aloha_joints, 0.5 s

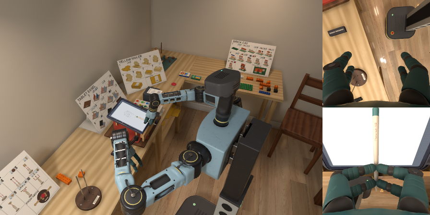R joints 69 30 -79 75 67 -76 121, 583 -143 85, 18 4 -98, 26 -97 0, 0, tips 19 -8 109, 19 8 109, -19 7 109, -19 -8 109. L joints 86 78 -80 122 100 -89 41, 393 269 232, -1 -17 -98, -100 7 0, 107, tips 19 61 131, 19 -61 131, -19 -61 131, -19 62 131. Torso joints 712. Base. Camera -160 798 1212, 44 -64 -64, -82 -57 1
[1.499, 1.355, -1.394, 2.131, 1.744, -1.552, 0.714, 0.95, 0.019, 0.061, 0.131, 0.019, -0.061, 0.131, -0.019, -0.061, 0.131, -0.019, 0.062, 0.131, 1.204, 0.517, -1.381, 1.317, 1.163, -1.332, 2.107, 0.00, 0.019, -0.008, 0.109, 0.019, 0.008, 0.109, -0.019, 0.007, 0.109, -0.019, -0.008, 0.109, 0.712, 0.000, 0.000, 0.000]

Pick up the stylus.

[1.499, 1.353, -1.395, 2.128, 1.744, -1.552, 0.713, 0.96, 0.018, 0.062, 0.131, 0.019, -0.061, 0.131, -0.019, -0.061, 0.131, -0.019, 0.062, 0.131, 1.198, 0.508, -1.382, 1.300, 1.161, -1.324, 2.101, 0.00, 0.019, 0.004, 0.099, 0.019, -0.010, 0.090, -0.019, -0.010, 0.089, -0.020, 0.010, 0.092, 0.712, 0.000, 0.000, 0.000]
